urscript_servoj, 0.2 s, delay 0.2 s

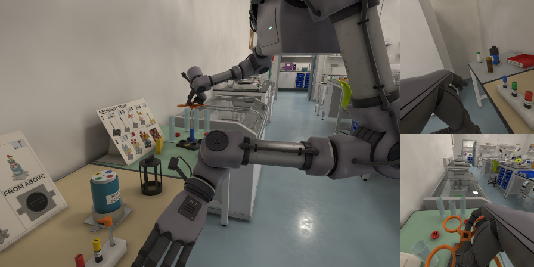R joints -24 60 105 14 -87 161, 343 -663 1053, 45 -26 -85, -61 -79 -8, 9, tips 14 29 108, 22 60 110, 5 45 63, -12 42 56, -28 40 51. L joints -29 4 122 134 67 -82, 325 315 931, 44 12 -89, -16 -96 -21, 96, tips 15 12 123, 26 -105 124, 5 -106 125, -16 -106 122, -40 -102 103. Torso joints 629. Base. Camera 213 667 1284, 6 -96 -29, -100 -6 0
servoj([-0.4252, 1.0533, 1.8329, 0.2457, -1.5237, 2.8041]) # right
rq_move(232) # right
set_thumb([0.014, 0.029, 0.108]) # right
set_index([0.022, 0.060, 0.110]) # right
set_middle([0.005, 0.045, 0.063]) # right
set_ring([-0.012, 0.042, 0.056]) # right
set_little([-0.028, 0.040, 0.051]) # right
servoj([-0.5124, 0.0640, 2.1372, 2.3444, 1.1640, -1.4386]) # left
rq_move(0) # left
set_thumb([0.015, 0.012, 0.123]) # left
set_index([0.026, -0.105, 0.124]) # left
set_middle([0.005, -0.106, 0.125]) # left
set_ring([-0.016, -0.106, 0.122]) # left
set_little([-0.040, -0.102, 0.103]) # left
set_torso([0.629])
set_base([0.000, 0.000, 0.0000])

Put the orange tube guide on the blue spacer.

servoj([-0.3665, 0.9905, 1.7688, 0.2156, -1.5444, 2.7662]) # right
rq_move(255) # right
set_thumb([0.016, 0.038, 0.105]) # right
set_index([0.021, 0.051, 0.106]) # right
set_little([-0.027, 0.040, 0.051]) # right
servoj([-0.5120, 0.0624, 2.1367, 2.3417, 1.1641, -1.4388]) # left
